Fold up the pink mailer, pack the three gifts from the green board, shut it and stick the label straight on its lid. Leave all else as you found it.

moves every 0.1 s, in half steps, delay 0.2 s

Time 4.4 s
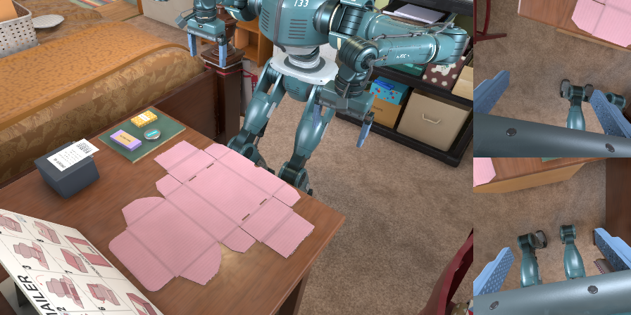C543 R481633500499600500421499561110e440597559 L568641416500600499420500561110e633598452

hold
R500494500 L500494500
R500482500e500482500 L500482500e500482500
R500466500e500464500 L500464500e500464500
R500454500e500456500 L500454500e500456500
R500448500e502454500 L500450500e498456500
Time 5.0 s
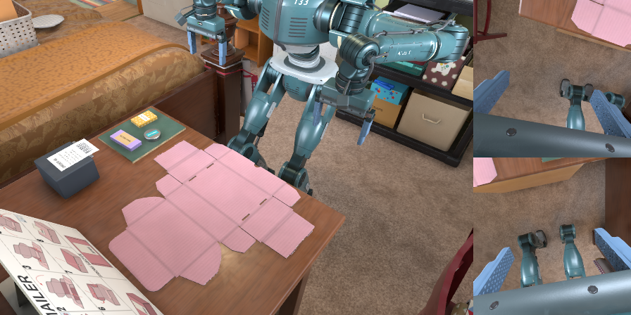C543 R481629500499600500421499561110e440595559 L568638416500600499420500561110e633596452

R500458500e500460500 L500458500e500462500
R500464500e500462500 L500462500e500462500
R500468500e500466500 L500468500e500462500
R500480500e498474500 L500480500e502472500
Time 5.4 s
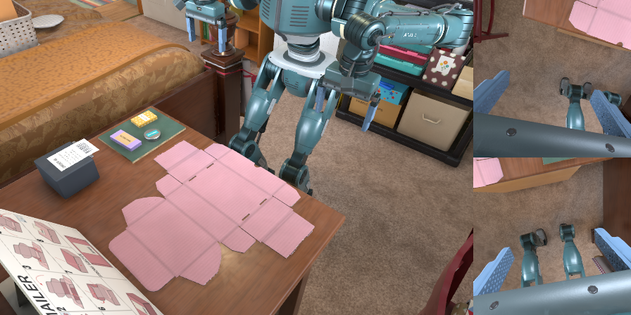C543 R481619500499600500420499561110e440585559 L568628416500600499420500561110e633587452

L500496500
R500502500 L500502500
hold
hold
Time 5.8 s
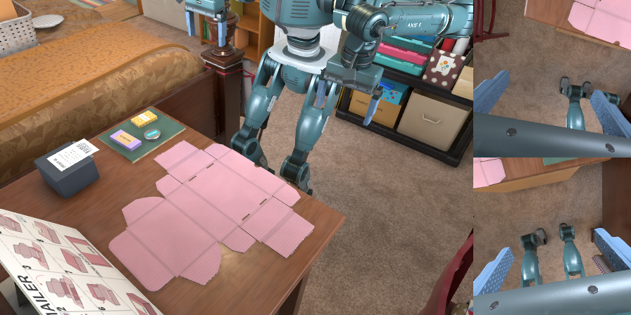C543 R481616500499600500421499561110e439580559 L568625416500600499420500561110e633581452

hold
B501501500
B503505499
B506510498
B509515497
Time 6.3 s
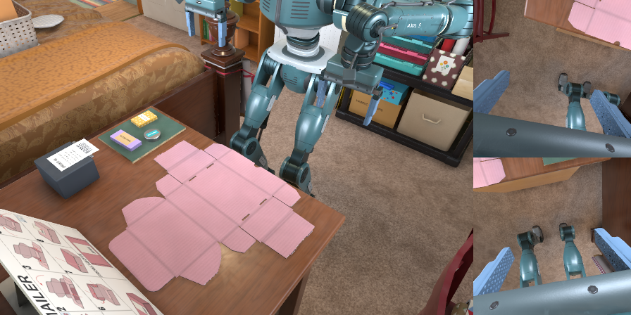C543 R481616500499600500421499561110e440580559 L568624416500600499420500561110e633581452

B512520496
B514524495
B517527495
B519530494
